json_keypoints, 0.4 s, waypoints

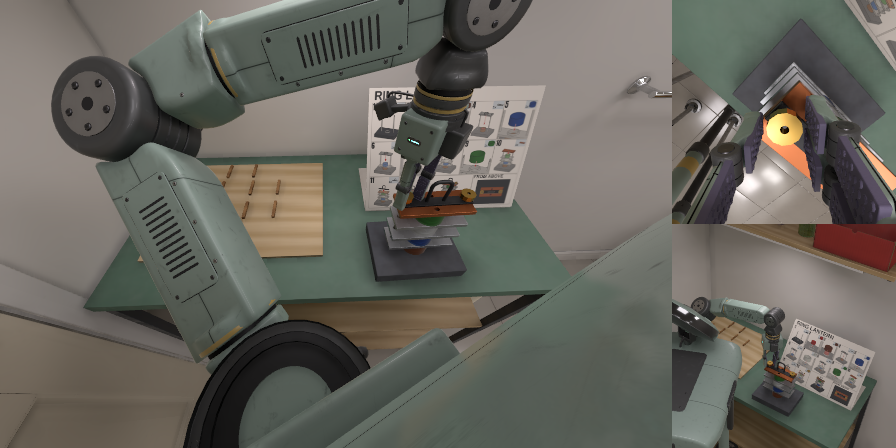R 420 -276 203, 0 0 -100, 36 -93 0, 31. Base. Head -27 52. Camera 223 -34 480, 55 -28 -79, -45 -89 0
{"arm": {"points": [420.0, -275.7, 323.0, 410.6, -251.6, 203.0, 429.2, -299.5, 202.9]}, "base": [0.0, 0.0, 0.000], "head": [-0.472, 0.906]}

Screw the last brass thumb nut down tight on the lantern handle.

{"arm": {"points": [419.7, -275.6, 322.3, 424.2, -256.8, 202.4, 415.2, -294.1, 202.3]}, "base": [-0.2, -0.1, 0.000]}
